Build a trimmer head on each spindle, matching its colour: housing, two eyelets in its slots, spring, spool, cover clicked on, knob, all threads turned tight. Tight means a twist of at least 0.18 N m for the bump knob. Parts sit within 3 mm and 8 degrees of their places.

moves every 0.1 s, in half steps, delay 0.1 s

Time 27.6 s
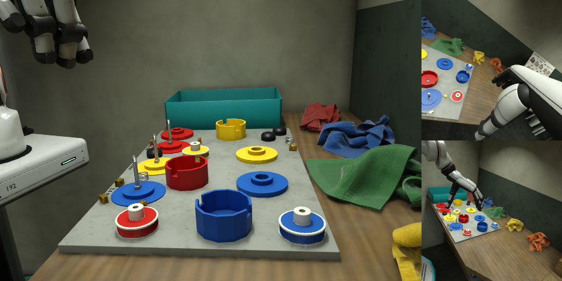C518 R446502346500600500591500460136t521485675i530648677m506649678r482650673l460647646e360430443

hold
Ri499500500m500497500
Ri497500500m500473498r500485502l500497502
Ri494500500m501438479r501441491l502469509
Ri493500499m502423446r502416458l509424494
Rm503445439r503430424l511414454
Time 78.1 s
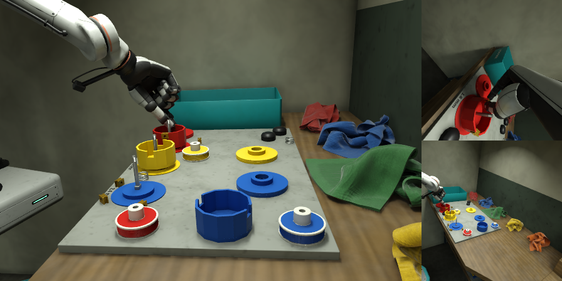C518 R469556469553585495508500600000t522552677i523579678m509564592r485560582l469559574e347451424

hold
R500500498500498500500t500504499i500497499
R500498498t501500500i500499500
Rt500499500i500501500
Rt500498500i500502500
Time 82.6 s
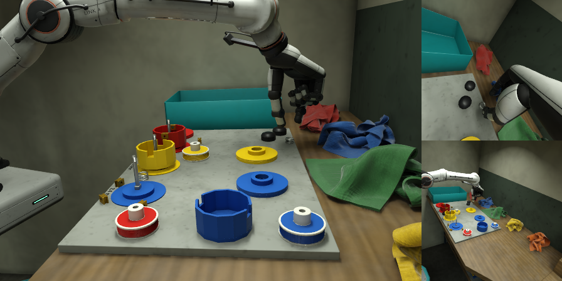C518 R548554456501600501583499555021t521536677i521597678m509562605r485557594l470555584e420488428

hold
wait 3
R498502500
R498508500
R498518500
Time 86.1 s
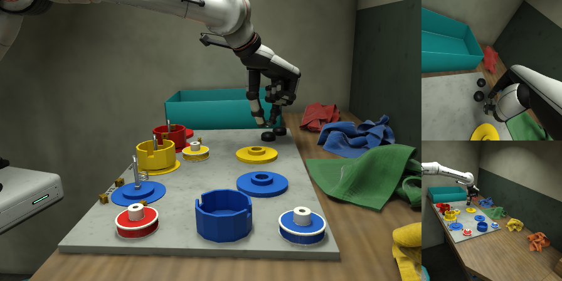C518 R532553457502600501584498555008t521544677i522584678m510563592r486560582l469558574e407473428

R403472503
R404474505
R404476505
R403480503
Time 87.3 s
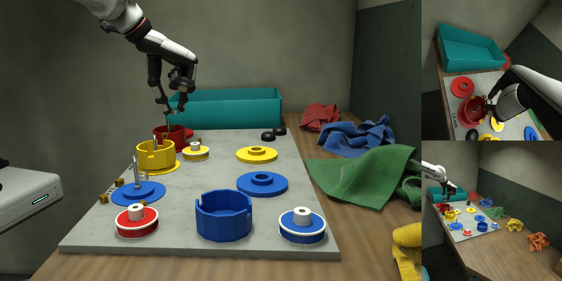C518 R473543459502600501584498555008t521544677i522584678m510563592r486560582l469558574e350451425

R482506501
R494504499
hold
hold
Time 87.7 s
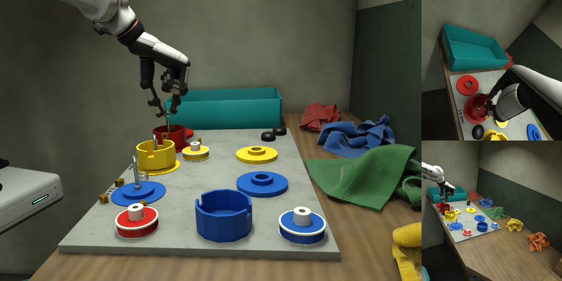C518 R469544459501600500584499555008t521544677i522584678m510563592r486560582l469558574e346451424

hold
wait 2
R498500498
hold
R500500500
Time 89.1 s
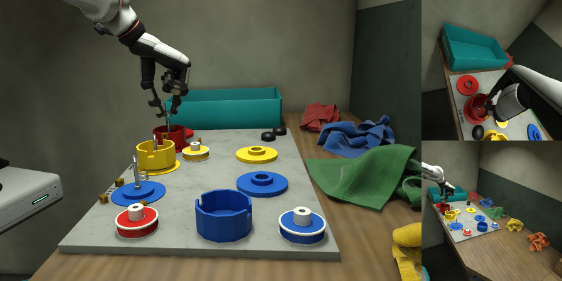C518 R470544459500600500584499555008t521544677i522584678m510563592r486560582l469558574e347451424

R498522498
R500526498
R500526498
R500524498t502507498i501494498r499501499
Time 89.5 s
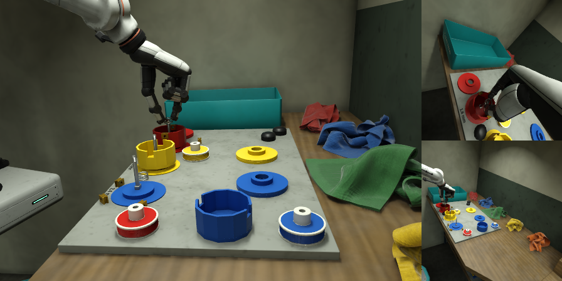C518 R470549459500600500583500555008t521544677i522584678m510563592r486560582l469558574e348451424

R498526498
R498528498
R498522500
R498514500
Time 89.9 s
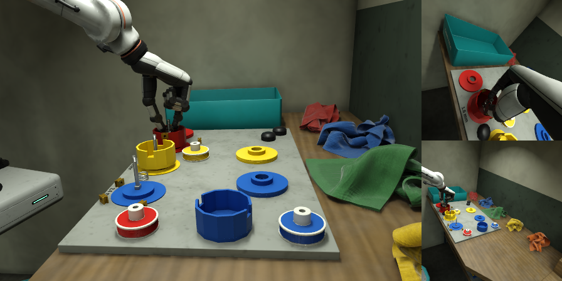C518 R469555459500600500584500555007t522545677i522584678m510563592r485561581l469558574e350451425

R500506498
R500502498
hold
hold
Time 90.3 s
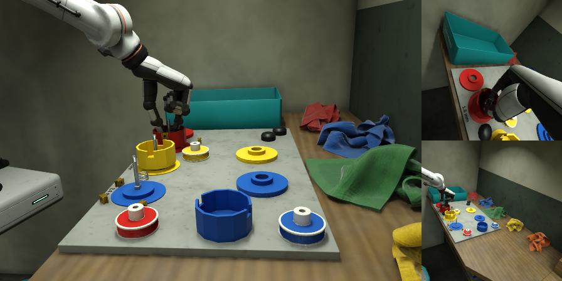C518 R470557459500600500584500555007t522545677i522584678m510563592r485561581l469558574e351451425

hold
R498498498500498500500t500504499i500497499
Rt499500500i500499500
Rt500499500i500501500
Rt500498500i500502500
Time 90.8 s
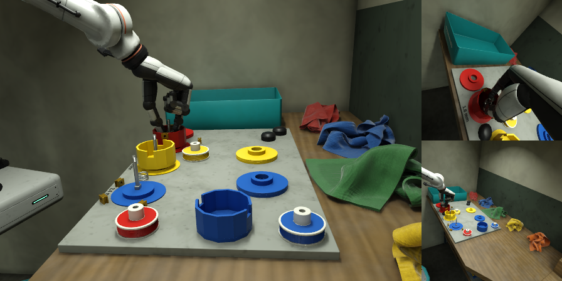C518 R470557459500600500583500556009t522544677i522585679m510563592r485561581l469558574e351451425

Rt501498500i500502500
Rt501497500i500503500
Rt500498500i499504500m500500502r500499502l500499502
Rt499501500m499501505r500498506
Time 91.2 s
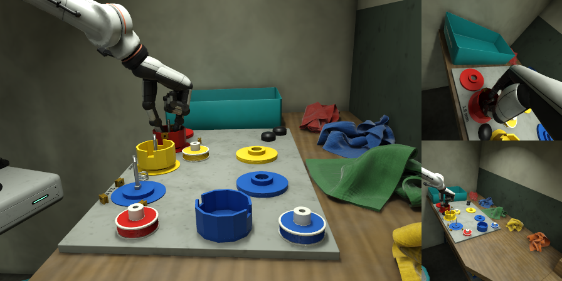C518 R470557459500600500583500556013t523541677i522588679m510563592r485561581l469558574e351451425

R498496498m499501506r500498506l500499502
R498484498r500499506l501500502
R500468498t499503500i500496500m500498509r500499507l502498509
R497450492500504498500t500503499i501496499l502499508
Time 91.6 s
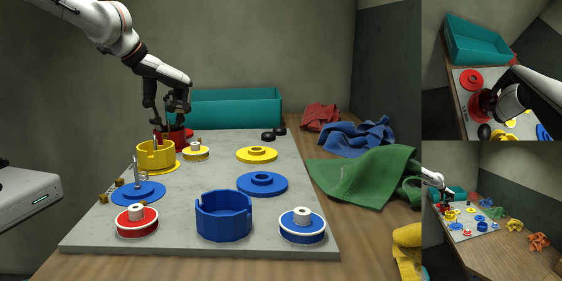C518 R469555459500600500583499556013t522542677i522591679m509564598r486558589l469557577e351451425

R491438481498510498500t500507499i501492498m500499502r500500501l501500503
R481444454491522495500t500501500i500498500m500500502r500500501l500500501
R473458429487534492500t500503499i500496499m499500500r500500499l500500499
R469478420484540490500t500503499i500496499m500500496r500500496l500501497
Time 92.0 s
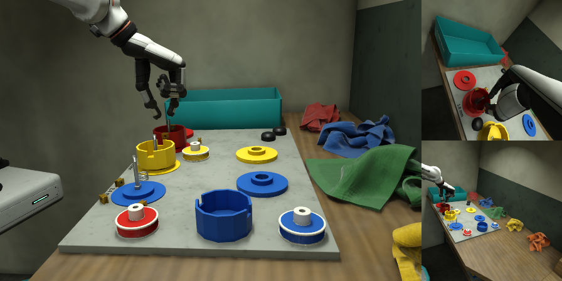C518 R467544452503600496589499545005t522547676i522585678m509562604r486558593l470556583e342451424

R470492422483540493500t500499500i500499500m500500501r500500501l500500501
R472502423481538495500t500502500i500498500m501500500r500499500l501500500
R474506423479538495500t500503500i500498500m500500497r500501497l501500497
R471512419477542495500t500499501i500503501m500500502r500500502l501500501
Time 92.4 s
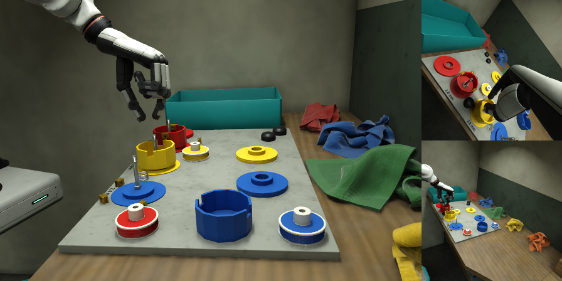C518 R460542433506598483599497514000t522550676i523581677m509562602r486557591l470556582e325453421

R471518415475544498500i499505501r500500503
R472526409476546500500m500500503r500500503l500500503
R474532411476544500500m500500501r500500501l500500501
R476540421476540502500
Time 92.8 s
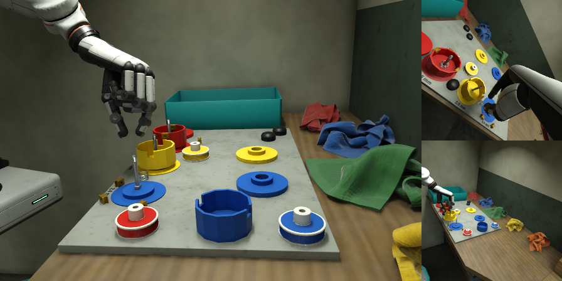C518 R454546415500595469599495484004t521548677i522585678m509562605r486557593l470556584e323454421

R481544440480532503500
R488540461486520502500
R493532479492510501500
R496522490
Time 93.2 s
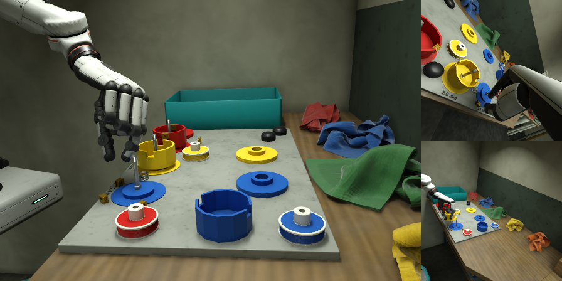C518 R450555403491591460593493465005t521547677i522585678m509562605r486557594l470556584e331452422

R500510498496500503500
R498504500
hold
hold
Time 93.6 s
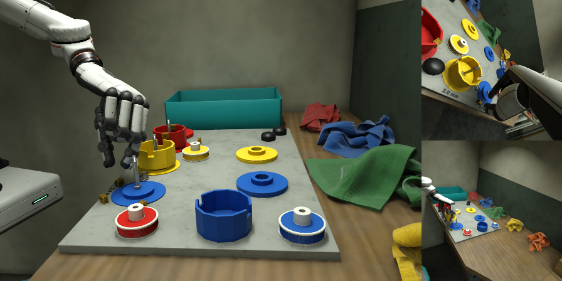C518 R450557403490591459593494465005t521547677i522585678m509562605r486557594l470556584e333452422

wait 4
R500504498
R500510498
R500518498
R500524500
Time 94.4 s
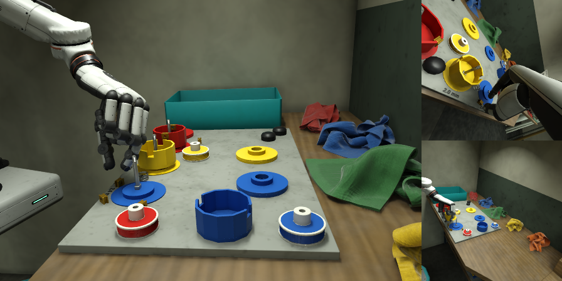C518 R450558403490591459593494465005t521547677i522585678m509562605r486557594l470556584e333452422

R498526500
R498524500
R500520498
R500514498t500503500i500497500
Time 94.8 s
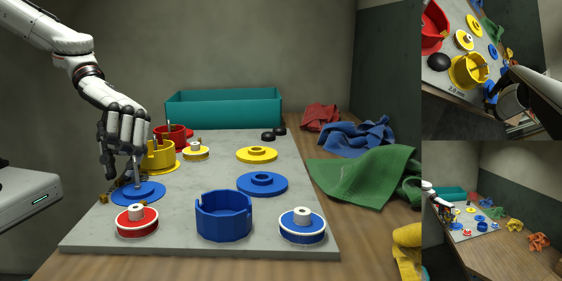C518 R450565403490591459593494465005t521547677i522585678m509562605r486557594l470556584e338451423

Rt500505500i501495500
R498502500t500505500
Rt500505500i501495500
Rt500505500i500495500
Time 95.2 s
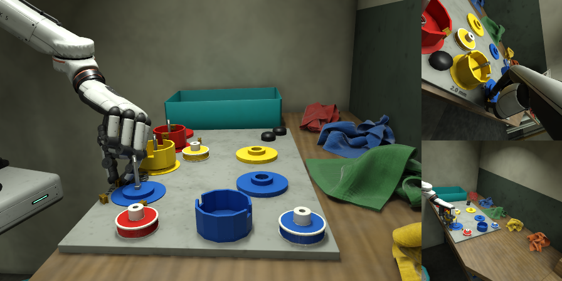C518 R450566403490591459593494465000t522552677i523581678m509562605r486557594l470556584e338451423

R500500498t500502499i500498499
Rt501505498i501494498m500500496r500500497l500500497
Rm500499495r500500496l501500496
Ri501495499r500500496l501501496
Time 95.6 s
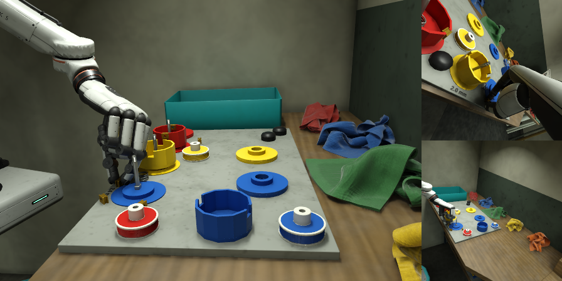C518 R450566403490591459593494465000t522553677i523580678m509561602r486557591l470556582e338451423

Rt500505499m500500495r500500496l501501496
Rm500500496r500500496
R498498500m500500496r500501496l500501497
R498488500502502500500m500501497
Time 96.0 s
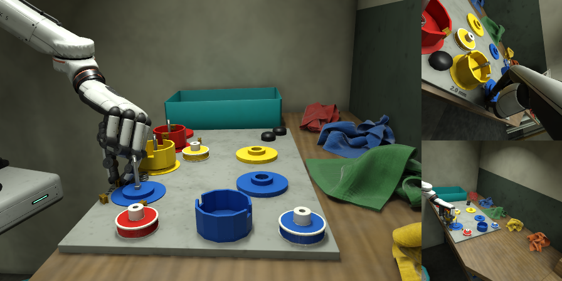C518 R450566403490591459593494465000t521553677i523580679m509561598r486557587l470557578e338451423

R502474500502506498500r500502498
R511458504503522495500t501506498m500501498
R518450511505542495500
R523454517507560493500i501494498r499501499l500500499
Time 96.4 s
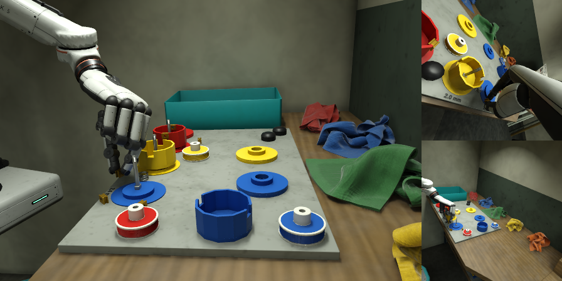C518 R452558404487592464586492449000t521553677i523580679m509562595r486559585l470558577e340451423

R527464520509570491500t501506498m500500498r499501498
R528472522508572489500l500501498
R527478520504572489500t501507498m500501498r500501498
R527482520502572488500
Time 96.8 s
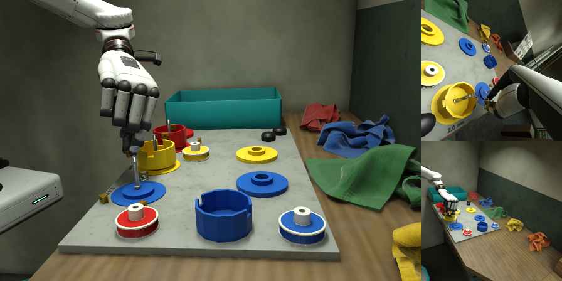C518 R457551409481595477553491416000t521553676i523579678m509563593r485560583l469558575e353451426

R527486520500574488500
R523490519498568490500
R521494517498560490500
R514498514499544492500
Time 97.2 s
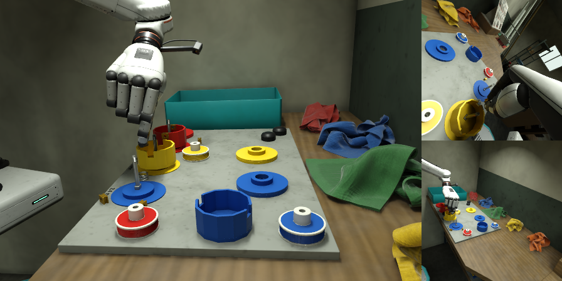C518 R462549414481597488503489401000t521553676i523579678m509564592r486560582l469559574e372454431

R509502509499530496500
R504504501500516498500
R500502500500506500500
R498500498t501506499i500495498
